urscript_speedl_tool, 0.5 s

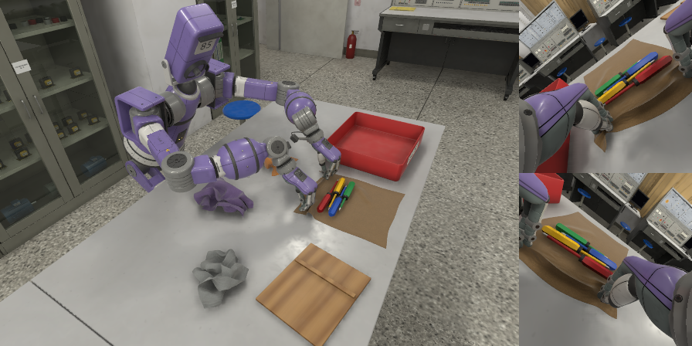R 121 728 829, 0 100 0, 85 0 -52, 0, tips 14 46 123, 22 48 125, 4 47 125, -12 47 122. L 217 726 981, 0 100 -1, -85 0 53, 0, tips 16 -42 126, 22 -53 127, 4 -49 126, -12 -47 122. Base. Camera 1543, -2 59 81, 100 4 0

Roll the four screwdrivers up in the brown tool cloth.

speedl(in_tool([0.000, 0.001, -0.028, 0.00, 0.00, 0.00]), a=5) # right
rq_move(143) # right
set_thumb([-0.008, -0.110, 0.031]) # right
set_index([0.004, 0.088, 0.018]) # right
set_middle([-0.001, 0.069, 0.009]) # right
set_ring([0.000, 0.054, 0.000]) # right
speedl(in_tool([-0.001, -0.001, -0.004, 0.00, 0.00, 0.00]), a=5) # left
rq_move(255) # left
set_thumb([0.000, 0.000, 0.000]) # left
set_index([0.000, 0.000, 0.000]) # left
set_middle([0.000, 0.000, 0.000]) # left
set_ring([0.000, 0.000, 0.000]) # left
set_base([0.000, 0.000, 0.000])
